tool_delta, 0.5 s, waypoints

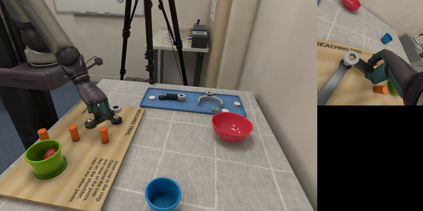R -211 409 595, 0 100 -1, 78 -1 -62, 20, tips 16 28 124, 23 64 125, 6 63 125, -10 43 56, -22 42 51. Base. Camera 498, 1 52 85, 100 -1 0

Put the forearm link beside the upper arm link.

R500496529500501499485t503531487i499484494m500485493r500499500l501500500
